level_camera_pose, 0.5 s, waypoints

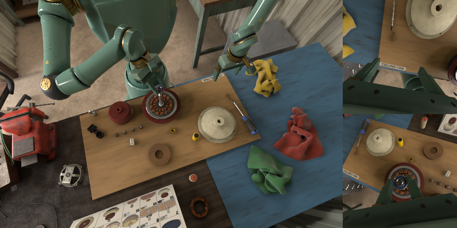R -47 580 349, 41 86 -30, -59 0 -81, 34. L 245 638 451, 0 100 1, -94 0 -33, 94. Base. Camera 801, 0 93 38, 100 0 0
R488645337541586470441500419034 L561659363500600501406500467094 B500500500

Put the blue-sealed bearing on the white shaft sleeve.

R488661338541586470441500419031
